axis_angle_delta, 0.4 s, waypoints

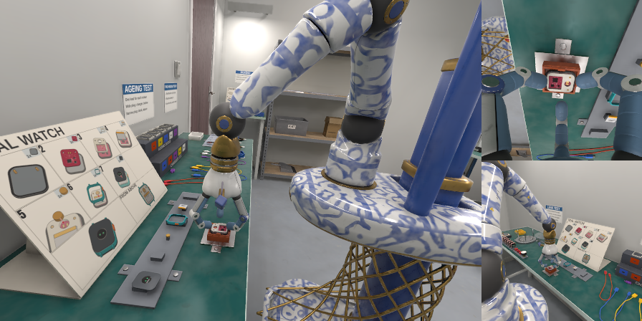R 402 248 839, 1 -2 -100, 95 -30 2, 42, tips 0 -29 132, 25 14 133, -25 15 133. Camera 298 702 1170, 14 -93 -33, -98 -18 9

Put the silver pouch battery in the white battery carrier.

position: 6.0 -3.7 2.2; rotation: -0.01 0.03 1.00 24.2; gripper: 4.1; thumb: 0.0 0.0 0.0; index: 0.0 0.0 0.0; middle: 0.0 -0.1 0.0
